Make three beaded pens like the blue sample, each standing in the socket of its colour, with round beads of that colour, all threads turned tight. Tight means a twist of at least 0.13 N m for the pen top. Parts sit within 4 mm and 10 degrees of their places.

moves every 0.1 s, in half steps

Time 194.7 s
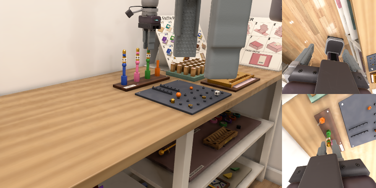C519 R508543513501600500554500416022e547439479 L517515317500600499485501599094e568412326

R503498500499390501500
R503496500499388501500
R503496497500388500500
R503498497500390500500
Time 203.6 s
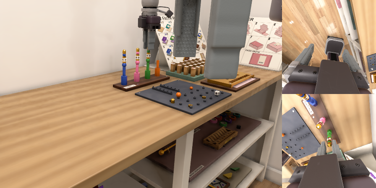C519 R508543513500600499441501581022e548440479 L517515317500600499485501599094e568412326

R503496500500390500500
R501496499499390501500
R501498499500390503500
R503498497501388501500
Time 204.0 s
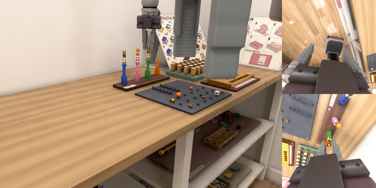C519 R508543514500600499402500521022e548440479 L517515317500600499485501599094e568412326

R503496497500390500500
R501498499500390500500
R503498500499416501500
R504498498499460501500
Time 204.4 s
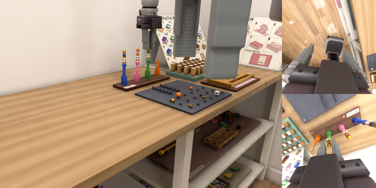C519 R508543514500600499416500445022e548440479 L517515317500600499485501599094e568412326

hold
hold
R501496499
R501496499500500500487
hold
